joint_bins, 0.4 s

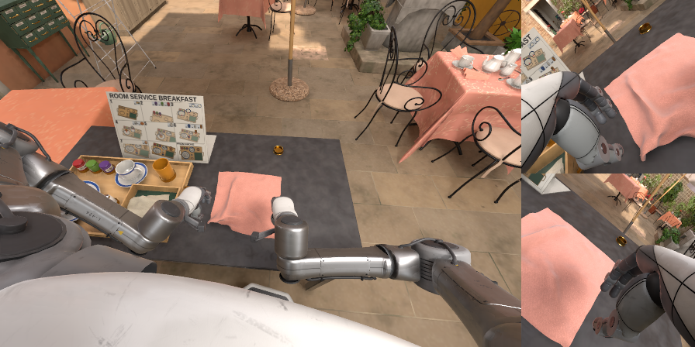R joints 36 25 -92 122 -9 -93 90, 407 34 924, 9 2 -100, 97 24 9, 38, tips 14 23 134, 25 78 135, 7 78 135, -11 44 72. L joints 45 73 -118 135 -24 -75 126, 377 294 923, 9 1 -100, -99 -10 -10, 38, tips 14 -23 134, 26 -78 136, 7 -78 135, -11 -43 71. Torso joints 886. Base. Head 14 54. Camera 124 20 1574, 56 14 -81, 25 -97 0

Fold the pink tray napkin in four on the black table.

136 119 145 100 150 140 125 94 128 128 128 128 128 128 128 128 128 128 128 128 145 117 136 110 161 146 124 94 128 128 128 128 128 128 128 128 128 128 128 128 128 128 128 128 128 128
